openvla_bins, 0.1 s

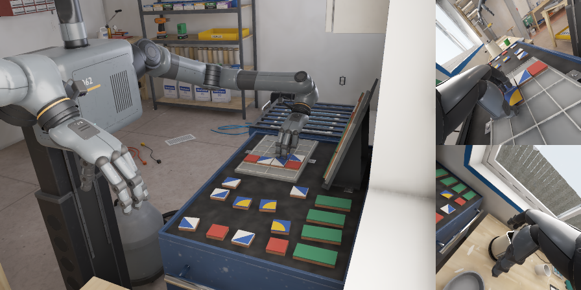R -180 78 637, 7 90 42, 89 13 -43, 96, tips 17 -13 122, 29 106 123, 6 107 125, -18 107 121. L 223 24 1249, -10 96 25, 46 -18 87, 46, tips 17 -15 123, 26 -78 125, 6 -77 125, -13 -42 58. Base. Camera 597, -7 -90 -42

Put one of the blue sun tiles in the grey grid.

128 128 128 128 128 128 255 128 128 128 128 128 128 128 128 128 128 128 128 128 128 128 128 128 128 157 128 129 128 128 128 128 128 128 128 128 128 128 128 128 128
